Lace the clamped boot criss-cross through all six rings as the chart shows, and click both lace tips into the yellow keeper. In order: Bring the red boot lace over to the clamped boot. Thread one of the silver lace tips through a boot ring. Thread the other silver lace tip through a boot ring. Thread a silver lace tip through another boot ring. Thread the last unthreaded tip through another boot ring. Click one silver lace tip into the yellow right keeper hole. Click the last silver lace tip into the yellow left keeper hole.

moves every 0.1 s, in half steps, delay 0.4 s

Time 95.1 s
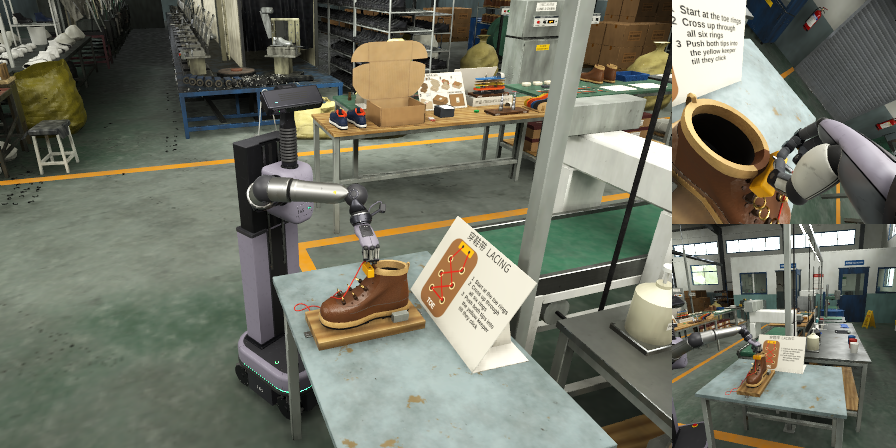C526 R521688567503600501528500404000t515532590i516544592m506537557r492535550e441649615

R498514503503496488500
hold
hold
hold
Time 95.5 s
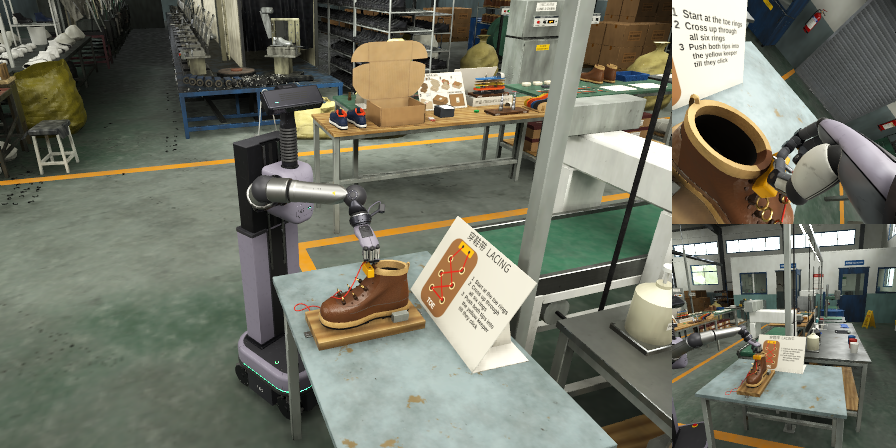C526 R521689568509600503530500404000t515532590i516544592m506537557r492535550e437650614

hold
hold
Ri500499499
Rt500501500
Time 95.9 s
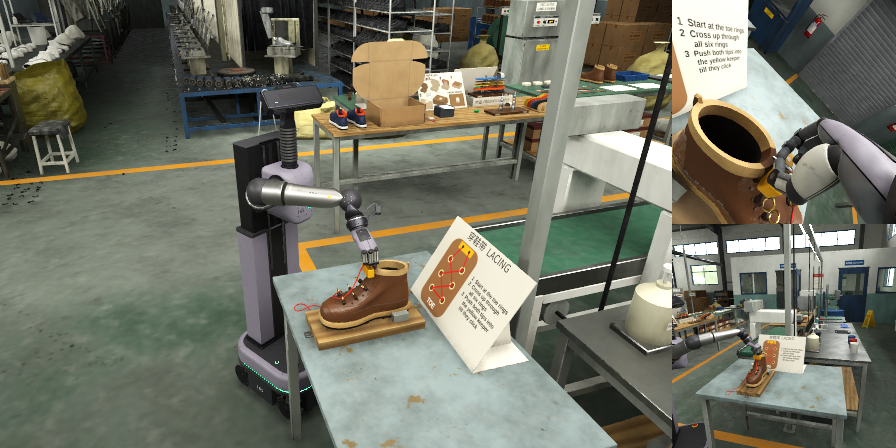C526 R521691568512599504531500405000t515532590i516544592m506537557r492535550e436650613

Rt500499500i500501500
Rt500497500i500502500
Rt500496500i500504501
Rt500494500i499508500m500500501r500500501
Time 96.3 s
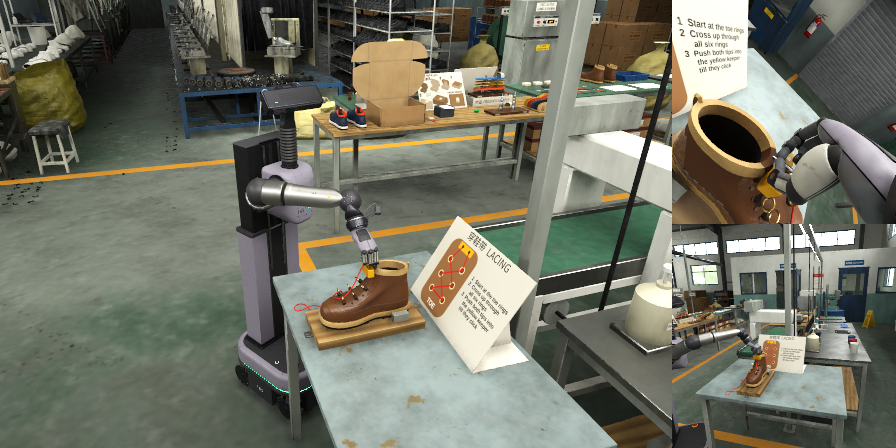C526 R521691568512599504531500405000t515532590i516544592m506537557r492535550e436650613

Rt500496500i499508500m500499503r500499503
Rm500499504r500499504
Rm500500504
Rr500500502
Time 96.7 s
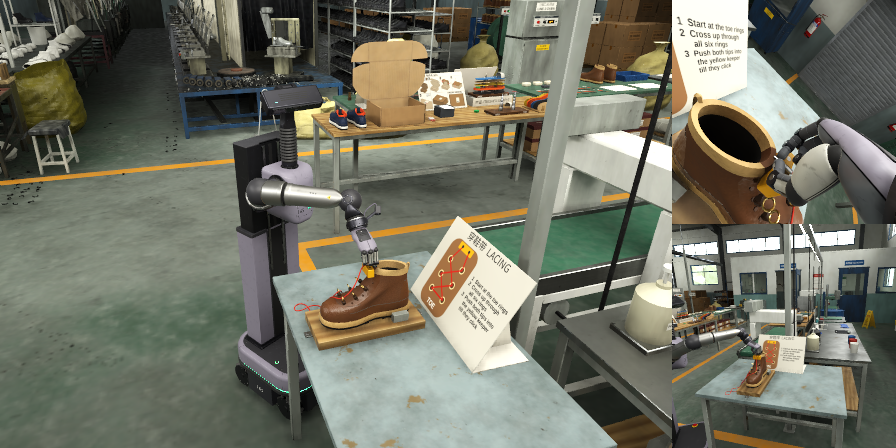C526 R521691568512599504531500405000t515529591i516546592m506537557r492535550e436650613

R499498502
R491498499499500506500i500499499r500500501
R482498496496500514500
R475500494495500520500
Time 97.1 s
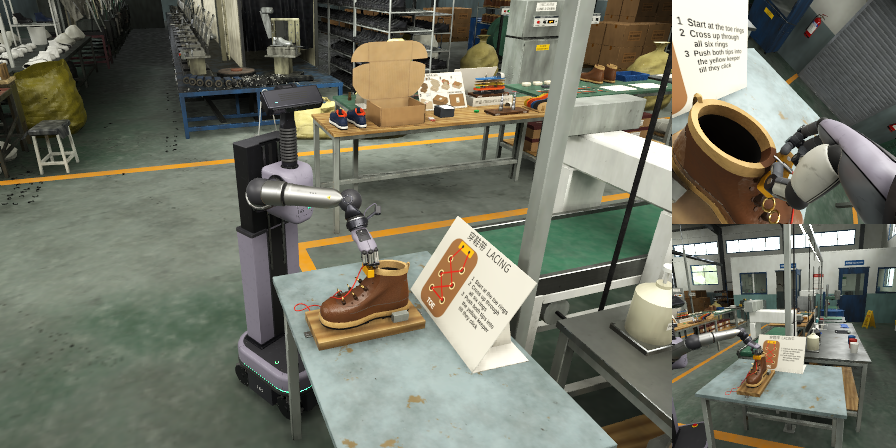C526 R521691568512599504531500405007t515526590i515553592m506537562r492534554e436650613

R473500495495500520500
R480500497495500516500
hold
R494498501
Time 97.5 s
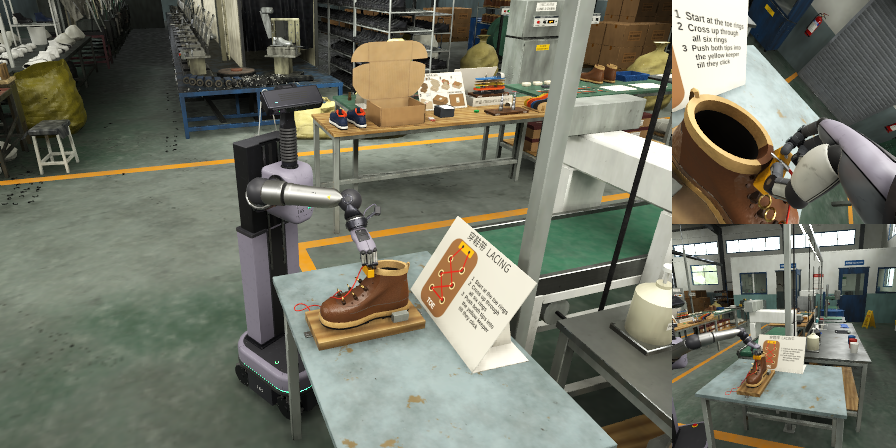C526 R519691567507600502531500405006t515526590i515553591m506537562r492534555e436650614

hold
R499498502
hold
hold
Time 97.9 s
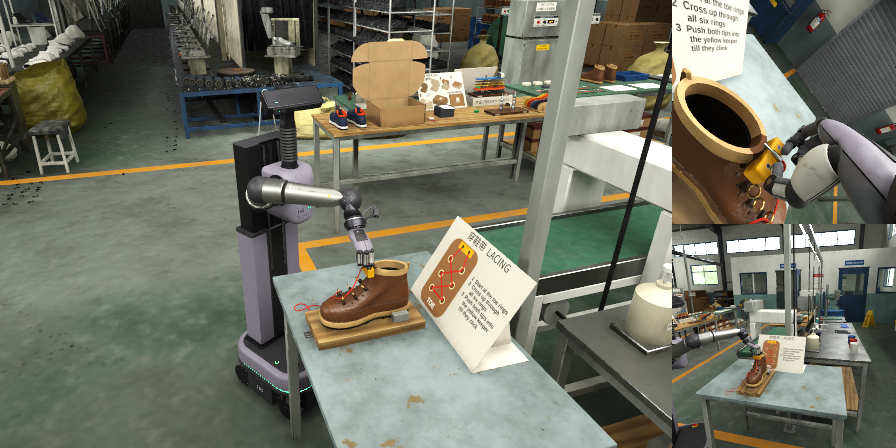C526 R516691566500600500531500405006t515526590i515552591m506537562r492534555e437649614

hold
hold
hold
hold
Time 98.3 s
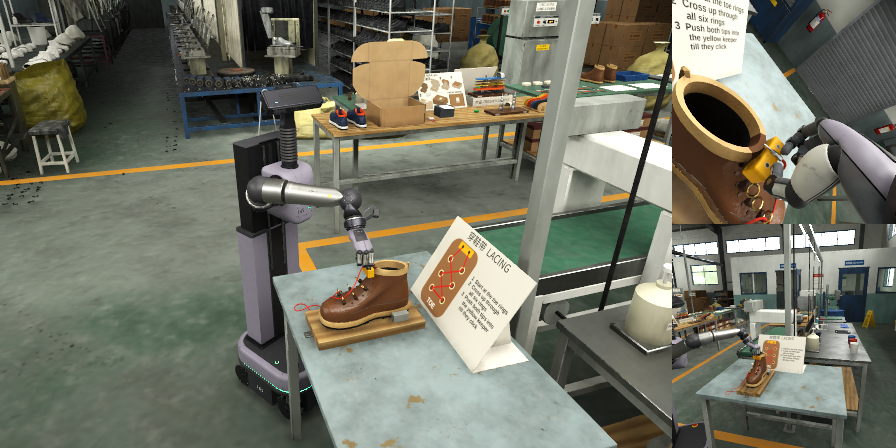C526 R516691566500600500531500405006t515526590i515552591m506537562r492534555e437649614

hold
hold
hold
hold
R498498499500486500500e486512492
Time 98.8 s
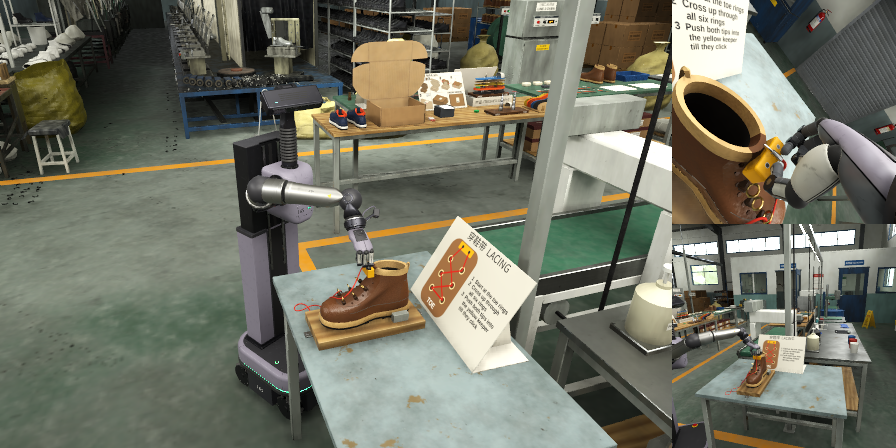C526 R516691566500600500531500405006t515526590i515552591m506537562r492534555e437649614

R496498495500474500500
R496500495500474500500
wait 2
R501498503
Ri500501501
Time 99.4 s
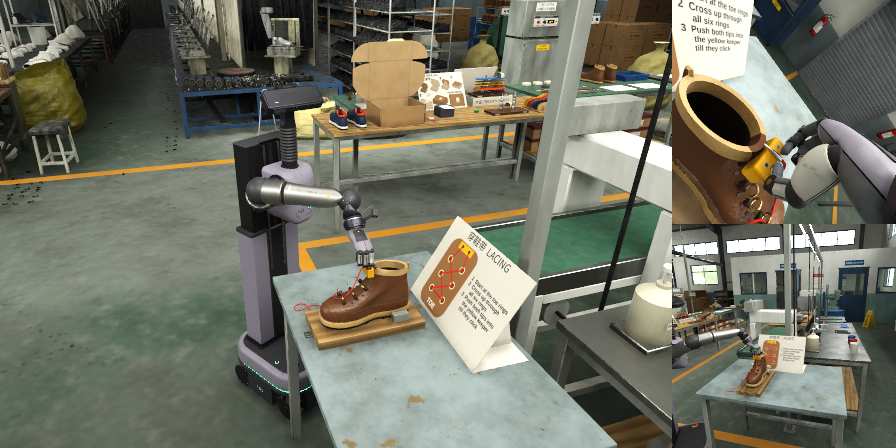C526 R515691565500600500538500408006t515526590i515552591m506537562r492534555e434651613

hold
Rt500503500i500497501
Rt500504500i500496501
Rt500504500i500495500
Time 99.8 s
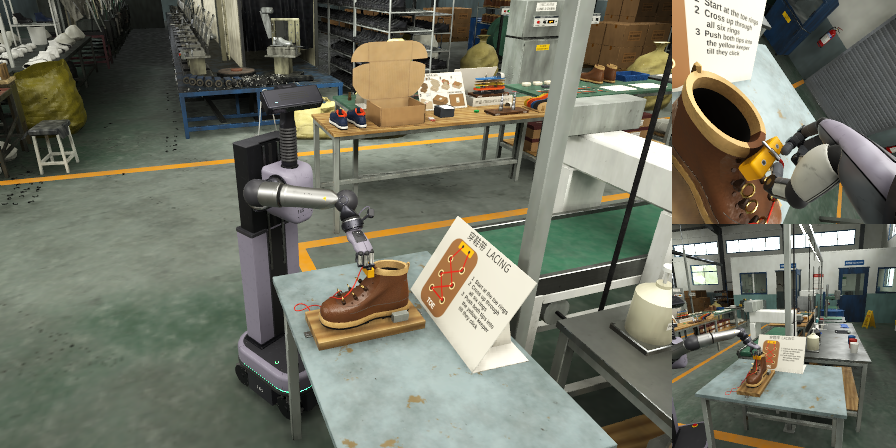C526 R515691565500600500543500410006t515526590i515552591m506537562r492534555e434651613

Rt500503500i501495500
Rt500503500i501495500
Ri501495500
Rt500503500i499500500
Rt500502499i500498499
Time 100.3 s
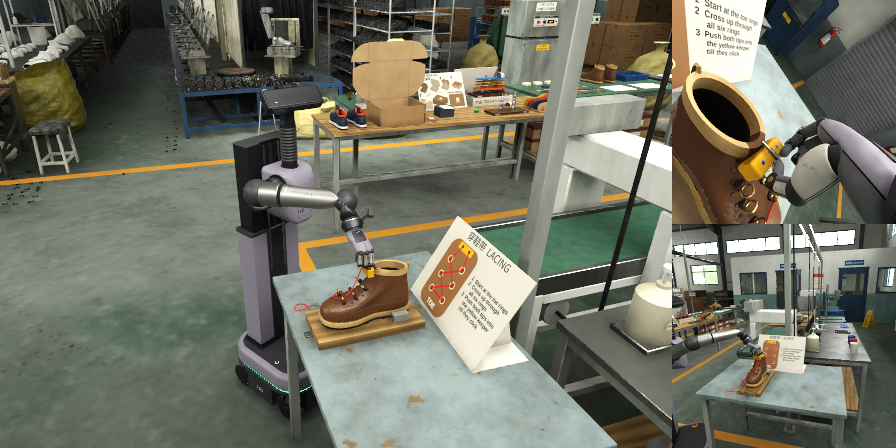C526 R515691565500600500543500410000t515530590i515548592m506537562r492534555e434651613

Ri500497498m500500498r500500498
Rm500500497
Rr500500497
Rt500502499m500500497
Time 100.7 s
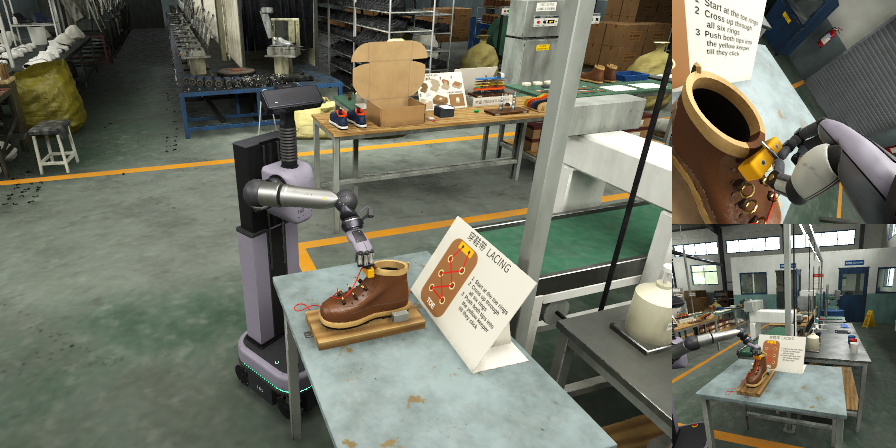C526 R515691565500600500543500410000t515531591i516545592m506537562r492534555e434651613

hold
Rr500501498
hold
R501498503
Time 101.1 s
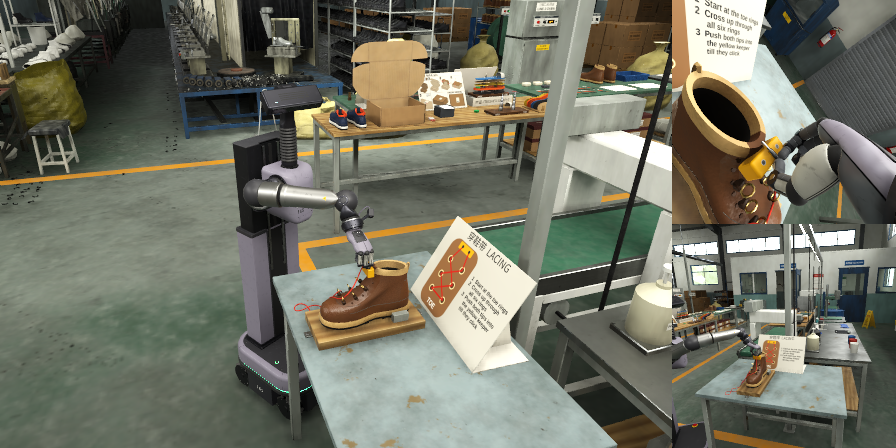C526 R515691565500600500543500410000t515531591i516544591m506537559r492534553e434651613

R501490503
R494484501
R469486500503508492500
R440494498505516484500
R419512497506522483500
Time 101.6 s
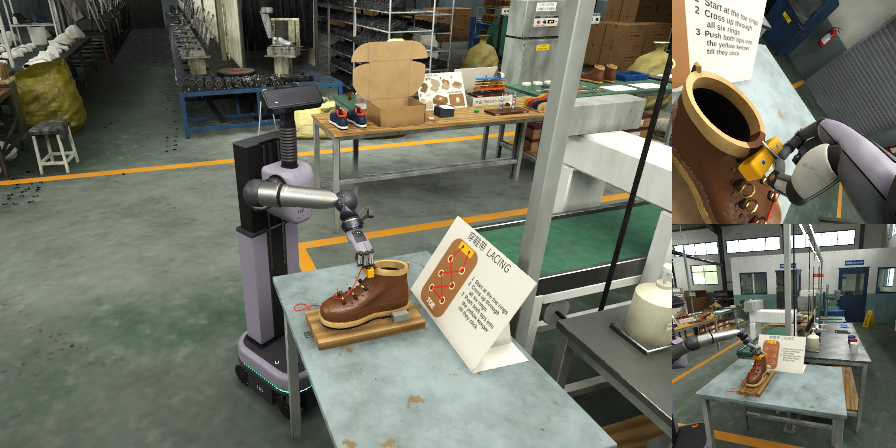C526 R515691565500600500543500410000t514531590i516544591m506537557r492535551e434651613

R417528498507524485500
R426548501505520496500
R437564503504516505500
R444576503503514511500e464530494
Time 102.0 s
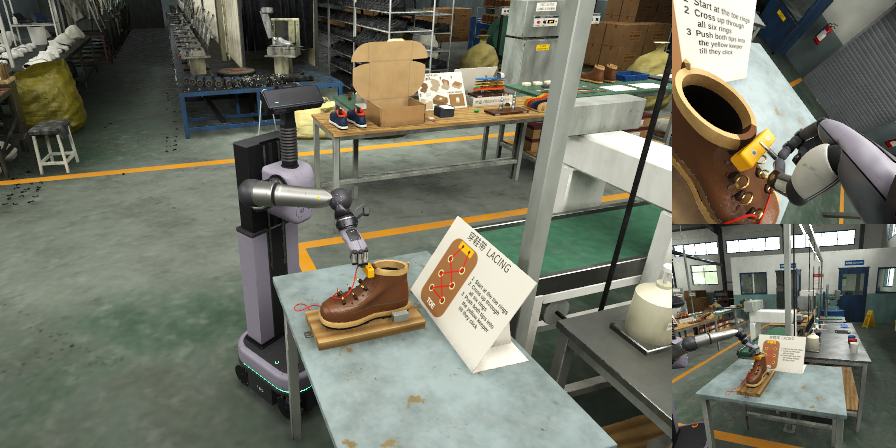C526 R508690564506600502537500407000t514531590i516544591m506537557r492535551e426651612

R450578504503512514500e474530493
R465560504
hold
R493512503501502503500
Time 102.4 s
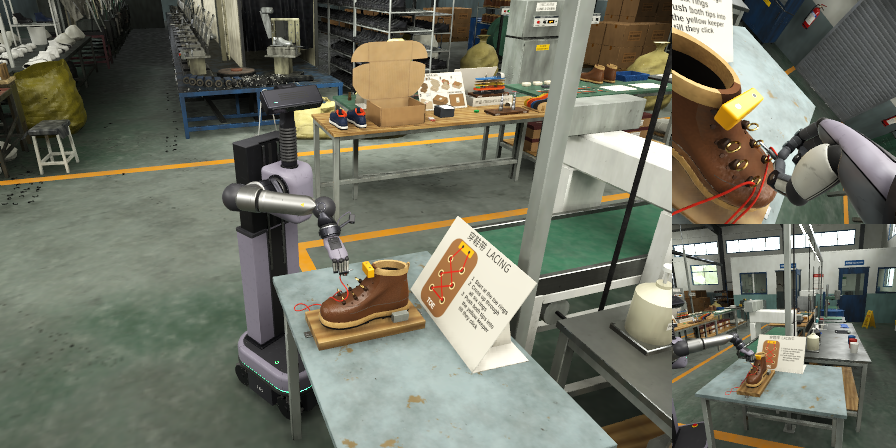C526 R497699564507600504527502404000t514531590i516544591m506537557r492535551e416655611

hold
hold
hold
R499498502495508511500
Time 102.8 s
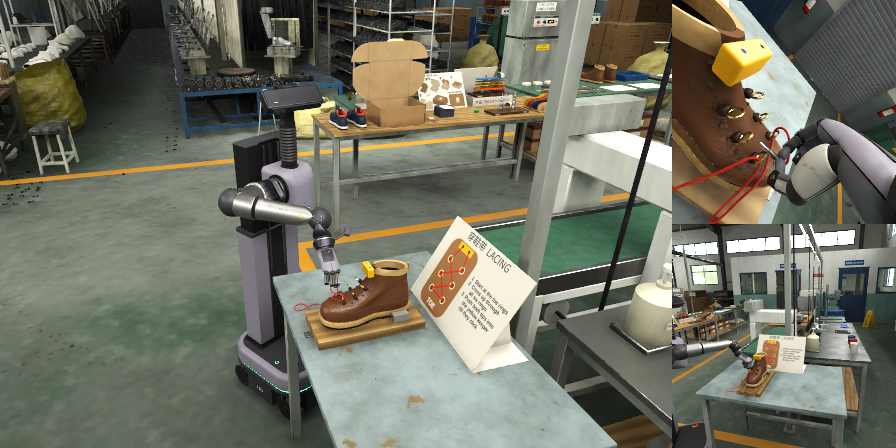C526 R493706565503600505524504403000t514531590i516544591m506537557r492535551e414658611

R501498503494514522500
R503500502492518528500
R507502504494518525500
R510510504
R511516505500508504500
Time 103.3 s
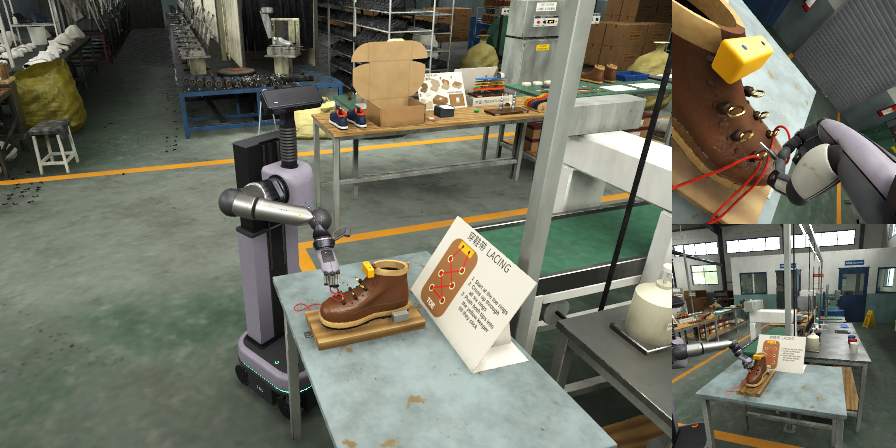C526 R492707564500600504521504402000t514531590i516544591m506537557r492535551e416657611

R510514506
hold
hold
hold
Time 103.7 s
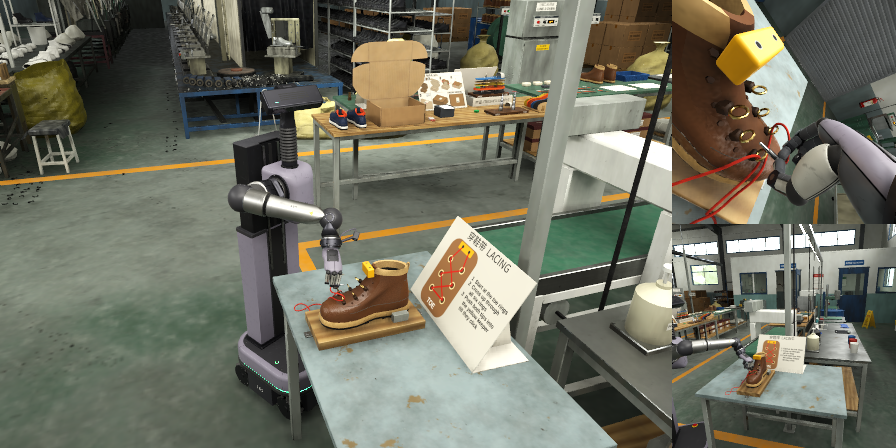C526 R493708565488599502513503401000t514531590i516544591m506537557r492535551e423654611

hold
R505500503500496496500
R510500504501494491500
R514500504501496491500
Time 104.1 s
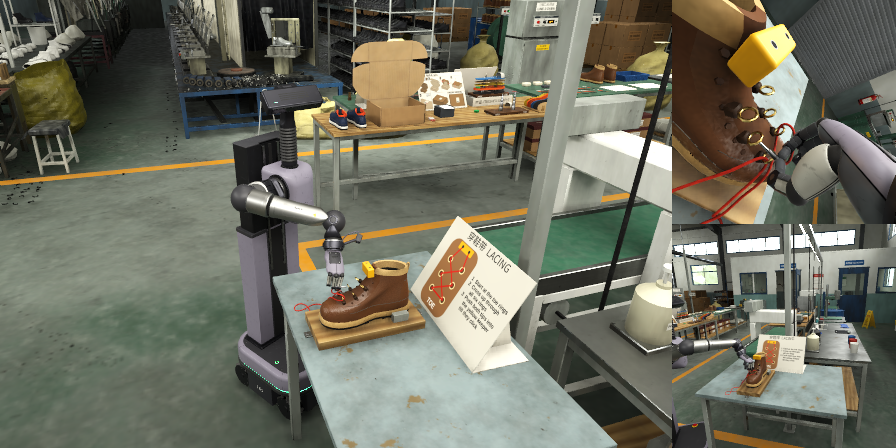C526 R494709565489599502511503401000t514531590i516544591m506537557r492535551e424655611

R516500505501500491500
R517502506504502490500
R519502507505504489500
R517502506507506485500
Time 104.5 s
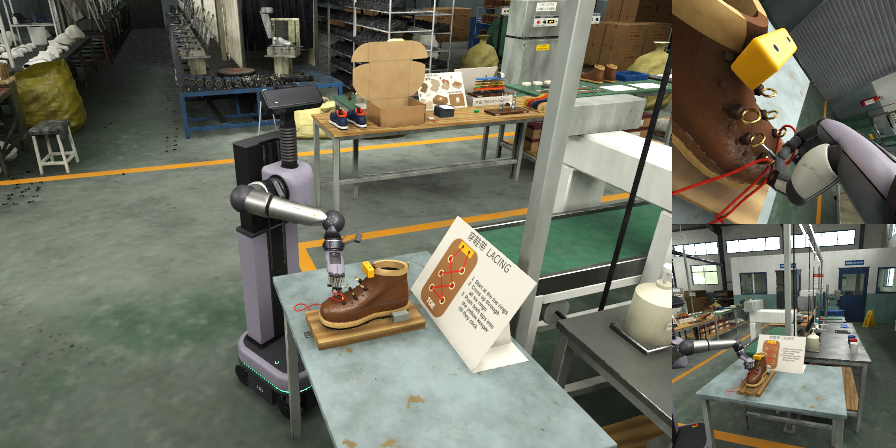C526 R495709565492600502514503401000t514531590i516544591m506537557r492535551e423655611

R516502508507508481500
R516504508509508475500
R514506508508510472500
R509504508510518476500
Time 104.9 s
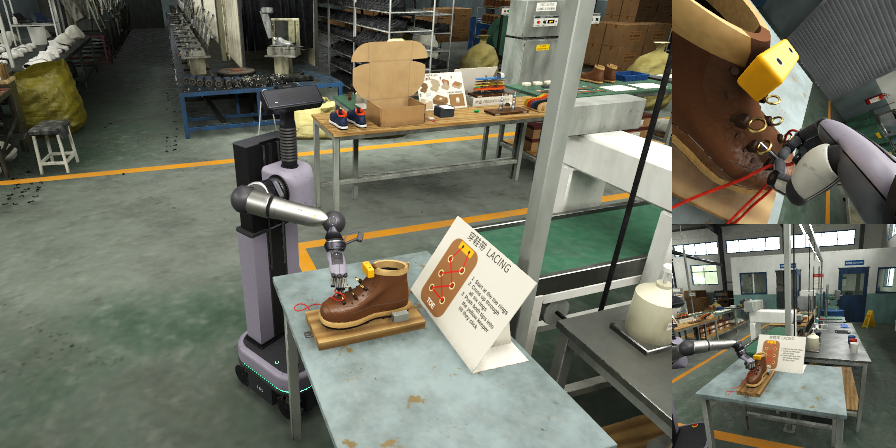C526 R498710566498600505512505401000t514531590i516544591m506537557r492535551e424655610

R505502508512526484500
R503500507515534491500
R502500508516534493500e515504498
R500500507512526496500
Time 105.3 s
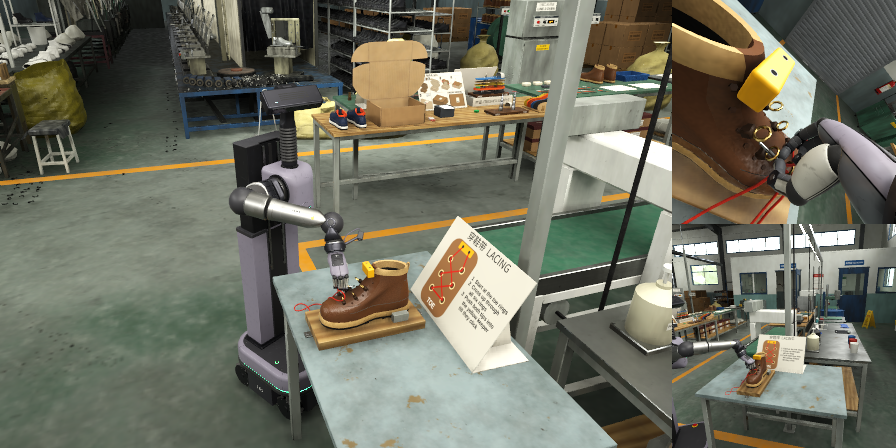C526 R501711567512599509507508401000t514531590i516544591m506537557r492535551e422657610

hold
R501498503
hold
hold
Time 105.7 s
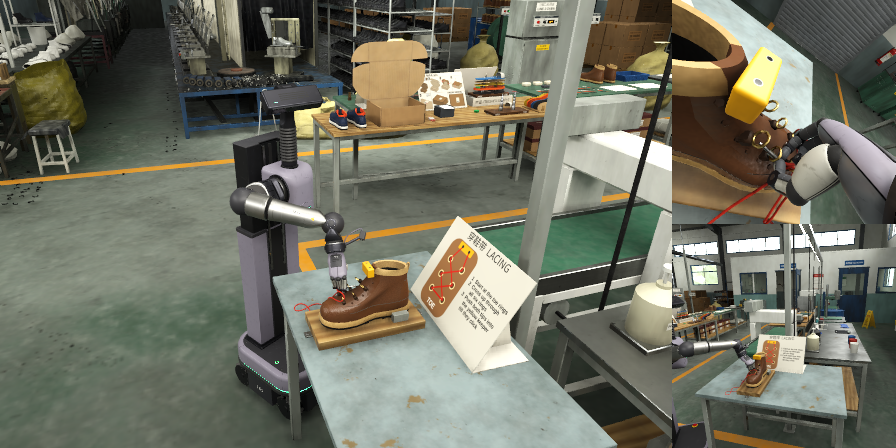C526 R501711568518597514490516402000t514532590i516544591m506537557r492535551e424657610

hold
hold
hold
hold
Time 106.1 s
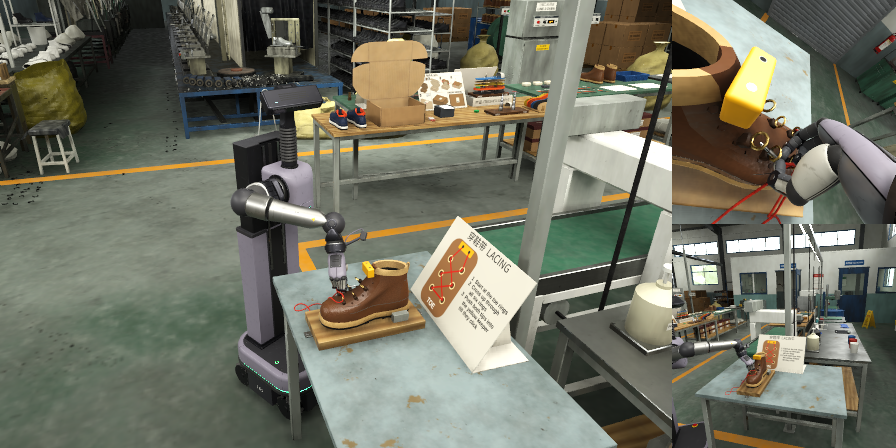C526 R501711568519597515488518402000t514532590i516544591m506537557r492535551e424658610

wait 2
Ri500498500
Rt501501499i500501500m500500501r500500501
Rt500498500i499504501m499500502r500499503
Rt500496500i499507500r500499504
Ri499507500m500500502r500499504
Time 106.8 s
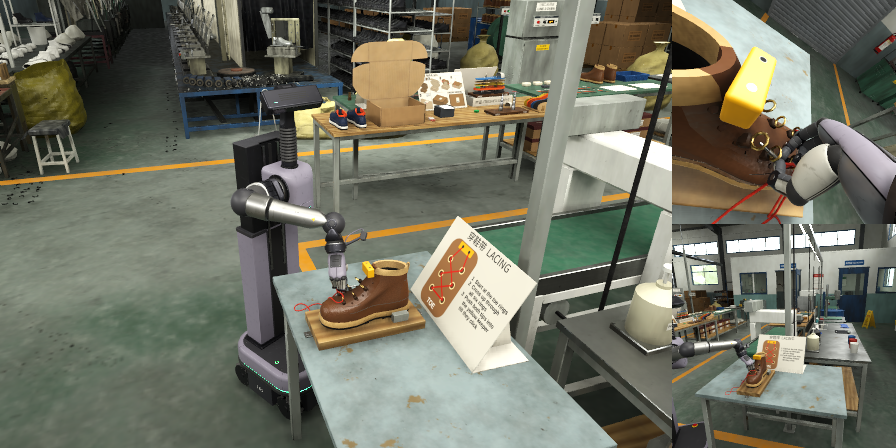C526 R501711568519597515488518402000t514531590i516544591m506537557r492535551e424658610

R501498503t501496500m500500502
Rt501498500i500502500
Rt501500500m500500502
hold
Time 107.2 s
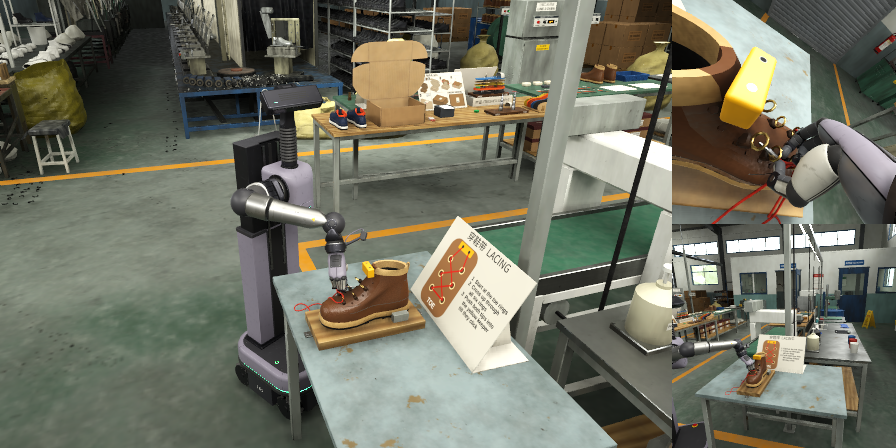C526 R502711568519597515488518402002t514529590i515550591m505537559r492534554e424657610

R499488502
R496478500
R495470497
R495468497
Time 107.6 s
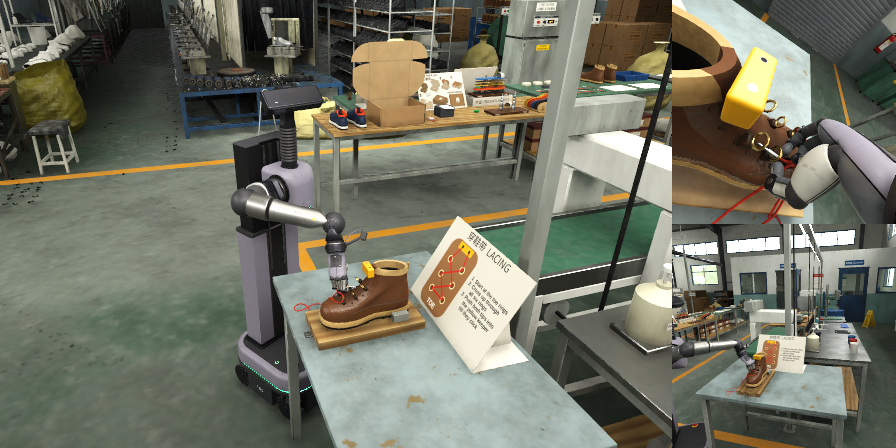C526 R502711568519597515488518402005t515527590i515552591m505537562r492534555e424657610

R496474500
R497484501
hold
hold
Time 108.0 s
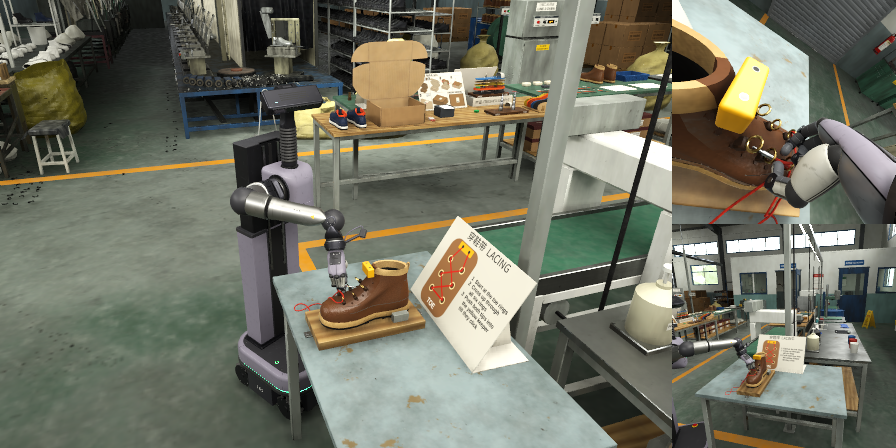C526 R501708567519597515488518402004t515528590i515552591m505537562r492534555e423656610

hold
hold
hold
hold
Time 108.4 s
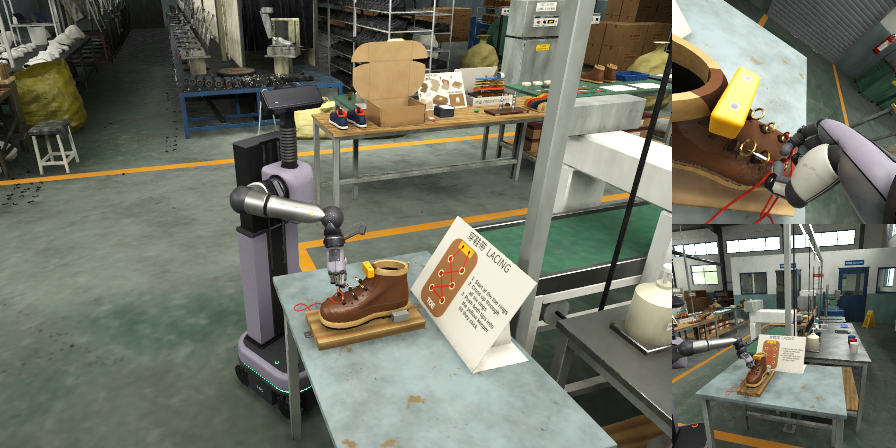C526 R500706567519597515488518402004t515528590i515552591m505537562r492534555e423656610

hold
hold
hold
R506496506481500507500i500499500
